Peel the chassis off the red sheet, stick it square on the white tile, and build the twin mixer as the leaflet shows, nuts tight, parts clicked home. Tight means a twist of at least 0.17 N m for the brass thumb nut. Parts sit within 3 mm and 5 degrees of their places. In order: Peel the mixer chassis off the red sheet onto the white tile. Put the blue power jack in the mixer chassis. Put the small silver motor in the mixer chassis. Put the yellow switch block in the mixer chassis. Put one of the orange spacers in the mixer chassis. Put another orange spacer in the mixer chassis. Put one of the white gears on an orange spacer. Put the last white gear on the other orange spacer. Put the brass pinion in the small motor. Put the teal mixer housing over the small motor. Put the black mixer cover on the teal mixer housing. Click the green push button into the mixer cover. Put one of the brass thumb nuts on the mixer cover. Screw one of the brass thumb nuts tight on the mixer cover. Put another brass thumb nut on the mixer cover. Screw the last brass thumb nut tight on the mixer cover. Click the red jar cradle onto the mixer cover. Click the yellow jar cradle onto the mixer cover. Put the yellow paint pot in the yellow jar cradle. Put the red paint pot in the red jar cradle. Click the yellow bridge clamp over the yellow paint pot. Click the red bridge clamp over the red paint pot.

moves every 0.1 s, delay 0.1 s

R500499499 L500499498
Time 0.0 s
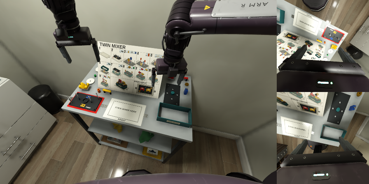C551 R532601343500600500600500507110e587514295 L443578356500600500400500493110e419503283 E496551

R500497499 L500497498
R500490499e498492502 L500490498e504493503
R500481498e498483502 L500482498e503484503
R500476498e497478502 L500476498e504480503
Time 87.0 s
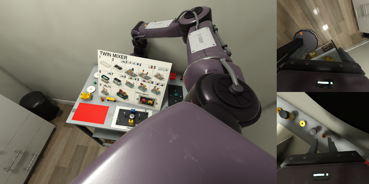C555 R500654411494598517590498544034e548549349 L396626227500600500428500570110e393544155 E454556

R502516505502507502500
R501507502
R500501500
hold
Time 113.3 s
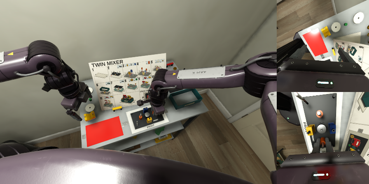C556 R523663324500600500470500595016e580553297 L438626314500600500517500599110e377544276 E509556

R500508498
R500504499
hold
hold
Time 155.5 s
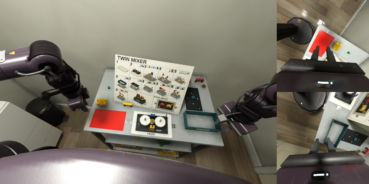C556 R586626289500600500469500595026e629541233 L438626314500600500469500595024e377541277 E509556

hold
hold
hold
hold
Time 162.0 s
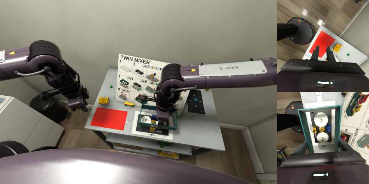C556 R524643308500600500515500599099e592544292 L438626314500600500469500595024e378541277 E509556

R494534499e492525504
R502530499
R502520499
R501510499
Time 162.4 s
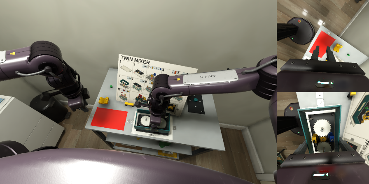C556 R521656308500600500515500599099e585553295 L438627314500600500469500595024e378541277 E509556

hold
hold
hold
hold
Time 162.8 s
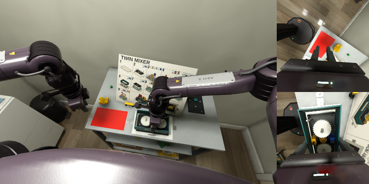C556 R521658308500600500515500599099e585555295 L438627314500600500469500595024e378541277 E509556

hold
R502499498500501500500
hold
hold
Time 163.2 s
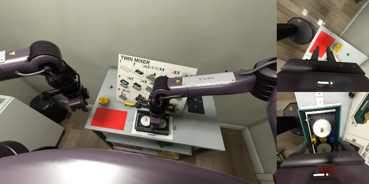C556 R521658308500600500516500599099e585555295 L438627314500600500469500595024e378541277 E509556

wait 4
R501499499
hold
R501501499
R501504499
R501507499
R501507499
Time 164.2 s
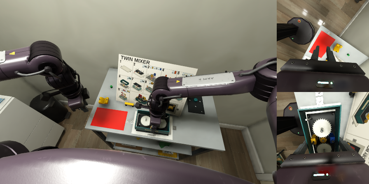C556 R521659308500600500516500599099e585555295 L438627314500600500469500595024e378541277 E509556

R501507499
R501506499
R501504499
hold
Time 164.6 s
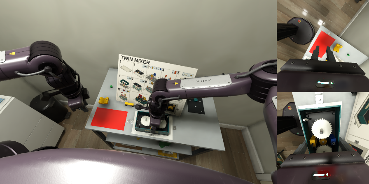C556 R521662308501600500516500599100e584557295 L438627314500600500469500595024e378541277 E509556

R501504499
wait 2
R501502499
R501501499
R502501499
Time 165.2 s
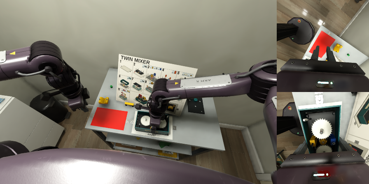C555 R521662309500600500516500599099e584557295 L438627314500600500469500595024e378541278 E509556

R503501499
hold
R502501500
hold
R501501501
R500501501
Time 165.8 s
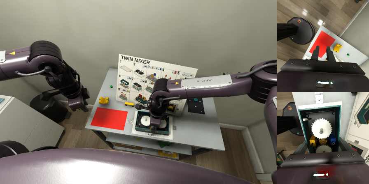C555 R521662309500600500516500599099e585557295 L439627314500600500469500595024e378541278 E509556

R499501500
hold
R499501499
R499501498
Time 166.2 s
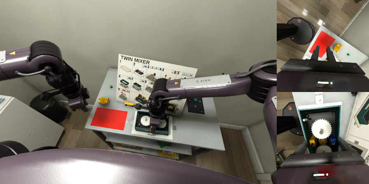C555 R521662309500600500516500599099e584557295 L438627314500600500469500595024e378541277 E509556

R500501497
R501501497
R502501497
R503501497
R504501498
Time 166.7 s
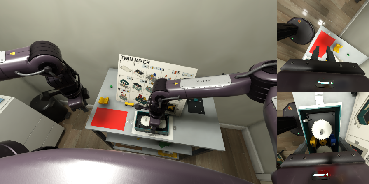C556 R521662308500600500516500599099e584557295 L438627314500600500469500595024e378541277 E509556

hold
R503501499
R502501500
R501502500
R500503500
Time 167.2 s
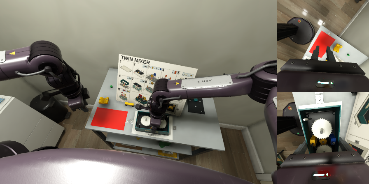C555 R521662308500600500516500599099e585557295 L438627314500600500469500595024e378541277 E509556

R500504499
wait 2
R500502499
R501501499
R502501499
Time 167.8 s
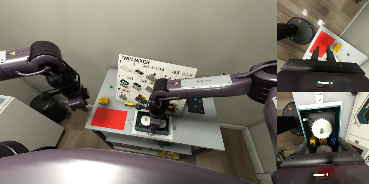C555 R521662309500600500516500599099e584557295 L438627314500600500469500595024e378541278 E509556

R503501499
R503501500
R503501501
R501501501
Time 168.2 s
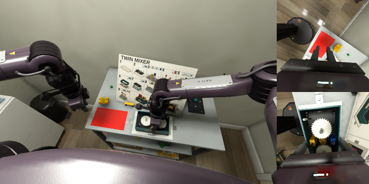C555 R522662309500600500516500599099e585557295 L439627314500600500469500595024e378541277 E509556

R500501502
R499501502
R498501501
R497501500
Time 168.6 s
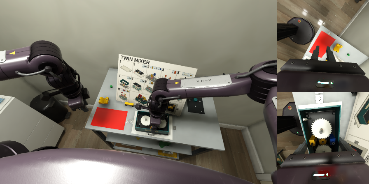C555 R521662309500600500515500599099e584557296 L438627314500600500469500595024e378541278 E509556

R498501498
R500501497
R501501496
R502501496
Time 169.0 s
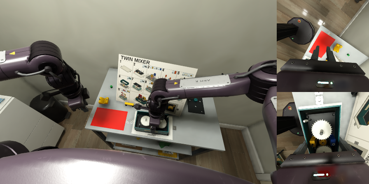C556 R521662308500600500516500599099e584557295 L438627314500600500469500595024e378541277 E509556

R503501496
R504501497
R504501497
R504501499
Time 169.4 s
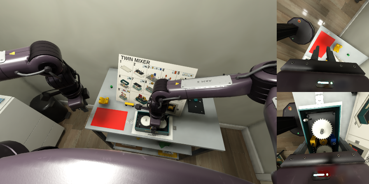C556 R521662308500600500517500599099e585557295 L438627314500600500469500595024e378541277 E509556

hold
R502501500
R500502500
R499503500
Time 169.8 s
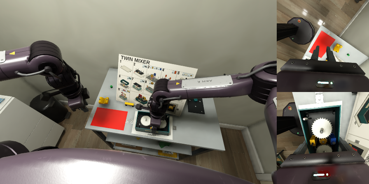C555 R522662308500600500516500599099e585557295 L438627314500600500469500595024e378541277 E509556

hold
R500504499
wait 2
R500500499
R501497499
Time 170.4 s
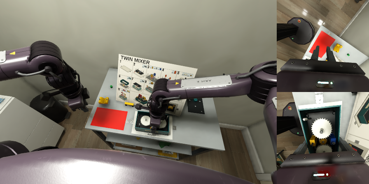C555 R521662309500600500516500599099e585558295 L438627314500600500469500595024e378541278 E509556

R502496499
R504496498501500501500
R505497498
R506499498500500501500
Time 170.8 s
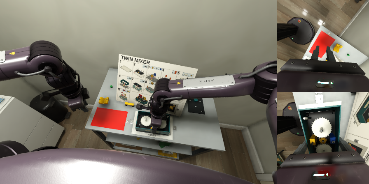C556 R522661308500600501516499599099e586557294 L438627314500600500469500595024e378541277 E509556

Re501497500
R502502499
R501503499
R501503499
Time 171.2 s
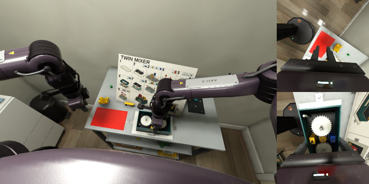C556 R523661308498600501516500599099e588556294 L438626314500600500469500595024e378541277 E509556

R502502499
R502502499
hold
R501501498
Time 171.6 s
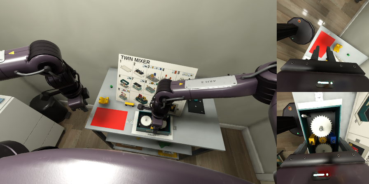C556 R523662308498600501516499599099e587557294 L438626314500600500469500595024e378541277 E509556

R501501498
hold
hold
R502501499500500500511
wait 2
R501501499
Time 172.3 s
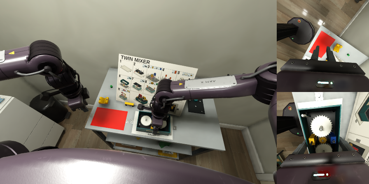C556 R524663308499600500516500599110e587557294 L438626314500600500469500595024e378541277 E509556

hold
hold
hold
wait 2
R501486499
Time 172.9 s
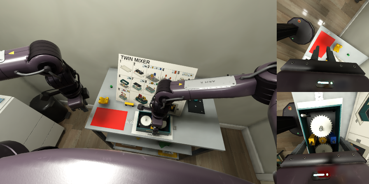C556 R523663308499600500516500599110e587557294 L438626314500600500469500595024e378541277 E509556

R501473499501500500460
R502469499501500500460
R504471498500500500460
R510478497
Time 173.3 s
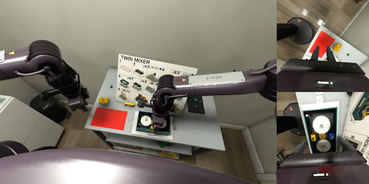C556 R523654308499600501516499599110e589552293 L438626314500600500469500595024e378541277 E509556

R518487497500500500460e514490492
R529495496500500500460e522491487
R539498495500500500460
R546499497500500500468
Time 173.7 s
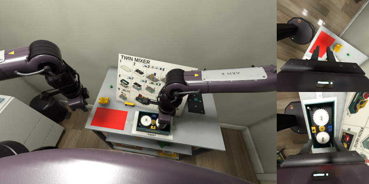C556 R531647307499600501516499599070e597547289 L439626314500600500469500595024e378541277 E509556

R551500498
R553500502
R552500506e526495470
R551500511e520494474
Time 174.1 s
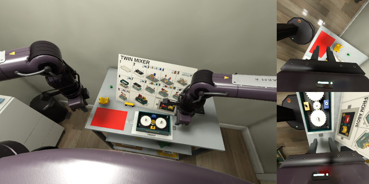C556 R552648307499600501516499599038e612546276 L438627314500600500469500595024e377541277 E509556

R549501516
R545506521
R541511525
R536514531500500499500
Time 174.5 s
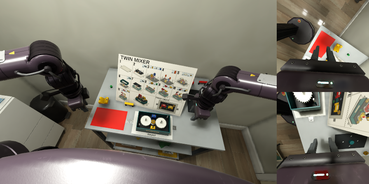C555 R574649314498600501516499599038e619545266 L438626314500600500469500595024e377541277 E509556

R532516535
R527516539500500499500e482505525
R522516542
R516514541
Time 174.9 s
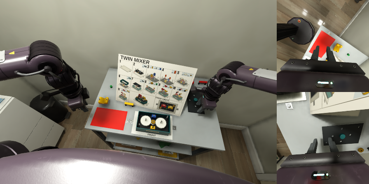C556 R588656330499600500516500599038e615547272 L438626314500600500469500595024e377541277 E509556

R511512536
R507508527
R504505518
R502502508
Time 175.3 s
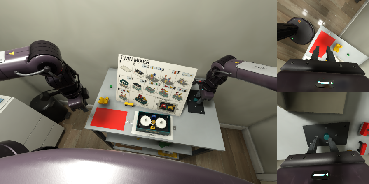C556 R594661345499600500516500599038e605552282 L438626314500600500469500595024e377541276 E509556

R501500502
hold
hold
hold
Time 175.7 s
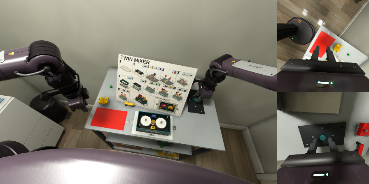C556 R595662348500600500516500599038e603553284 L438626314500600500469500595024e377541277 E509556

hold
R499500498
R499500498500500499500
hold
hold
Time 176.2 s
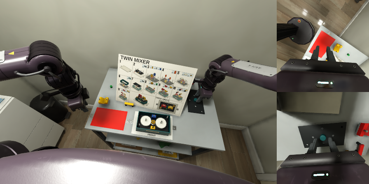C556 R594663348500600500516500599038e603554284 L438626314500600500469500595024e377541277 E509556

hold
R499508498
R498516498500501500500
R499516498
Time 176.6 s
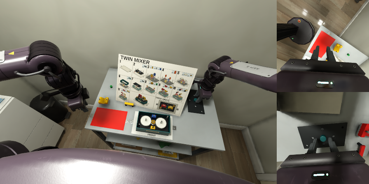C556 R594665348500600500516500599038e603554284 L438626314500600500469500595024e377541277 E509556

R500512499
R500506499
hold
hold
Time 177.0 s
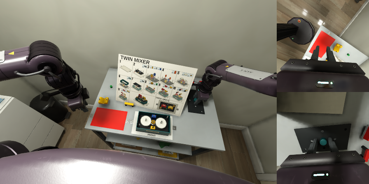C556 R594670348501600500517500599038e601558285 L438626314500600500469500595024e377541277 E509556

R501499498501500500462
hold
R500499499
hold
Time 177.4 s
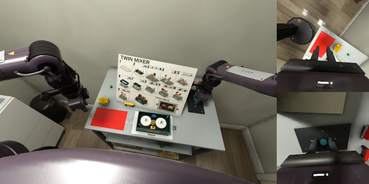C556 R594670348501600501517499599038e601558285 L438626314500600500469500595024e377541277 E509556

hold
hold
hold
hold
R500486498
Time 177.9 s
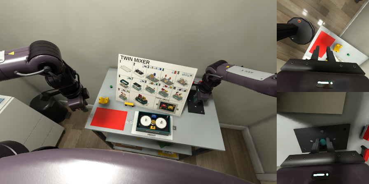C556 R594670348501600501517499599022e601558285 L438626314500600500469500595024e377541277 E509556

R500472496
R499461490e513474492
R497455483
R496452479
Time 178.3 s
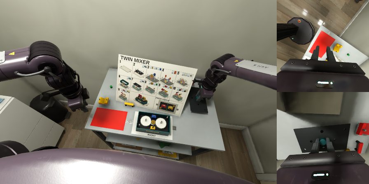C556 R593657345501600501517499599022e606551282 L438627314500600500469500595024e377542276 E509556

R495453476499500501500
R494453476
R492453477
R491453477
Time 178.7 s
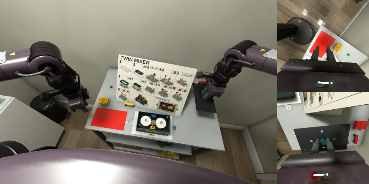C556 R591637336500600501517499599022e615541272 L438627314500600500469500595024e377541277 E509556

R489454477e506480484
R486456476e502474485
R483462473e500473486
R477482470499496500500e500482490
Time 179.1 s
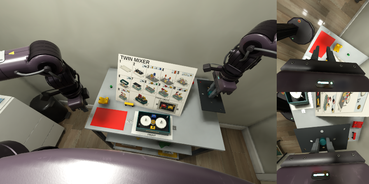C556 R585616326500600501516499599022e619530262 L438626314500600500469500595024e377541277 E509556

R472503469499492500500e499493497
R475512475500487500500
R480511484500483500500
R482510488500482500500
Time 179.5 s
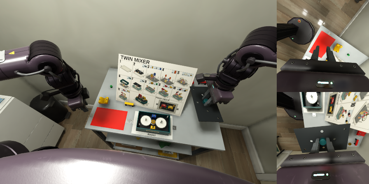C555 R575617315501600501501499600022e619526259 L438626314500600500469500595024e377541277 E509556

R482509490500482500500
R482509491500482500500
R482509490500483500500
R481509491500483500500
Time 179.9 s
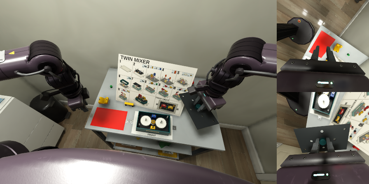C556 R566622310501600501474500596022e617527263 L438626314500600500469500595024e377541277 E509556

R480509492500482501500
R479510493500482501500
R479510494500482500500
R478510495500482500500
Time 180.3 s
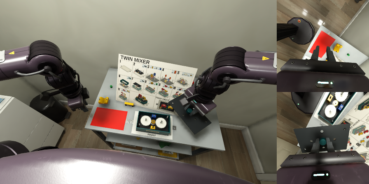C556 R557626308500600501448500586022e614527268 L438626314500600500469500595024e377541277 E509556

R477510496501483500500
R477510497501483500500
R476511497500482500500
R476511498500482500500
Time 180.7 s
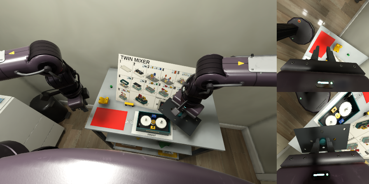C556 R547631307500600501427500568022e608528277 L438626314500600500469500595024e378541277 E509556

R475511498500482500500
R474512499500482500500
R474512500501482500500
R473512500501483500500e472504518
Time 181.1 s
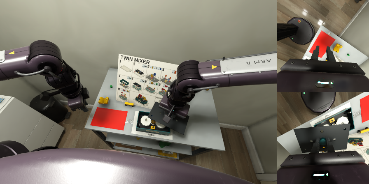C556 R535637306501600501411500545022e598530286 L438626314500600500469500595024e378541277 E509556

R473513501500483500500e471503517
R475515502500484500500
R478516502500486500500
R487517501500491500500
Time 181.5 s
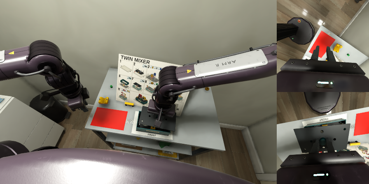C556 R524643308501600501402501521022e585533293 L438626314500600500469500595024e378541277 E509556

R495516499
R499509499501499501500
hold
R501499498500500500500
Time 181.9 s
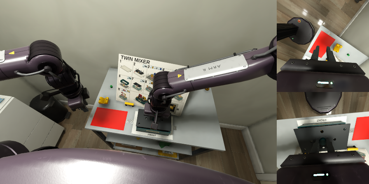C556 R521649308500600502401500515022e581537296 L439626314500600500469500595024e378541277 E509556

hold
hold
R501501499
R502504499
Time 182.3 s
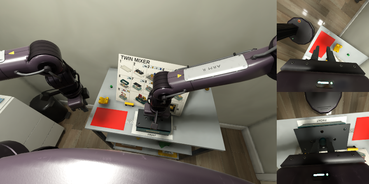C556 R521649308501600501401500516022e581537296 L438626314500600500469500595024e378541277 E509556

R502506499
R501506499
R500504499
hold
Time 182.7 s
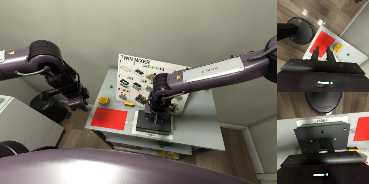C556 R521652308501600501401500516022e580539296 L438626314500600500469500595024e378541277 E509556

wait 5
R502499499
hold
R501499499
hold
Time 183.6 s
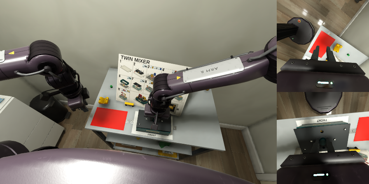C556 R521652308501600501401500516022e580539296 L438626314500600500469500595024e378541277 E509556

hold
R501504499
R501508499
R501508499
R501506499
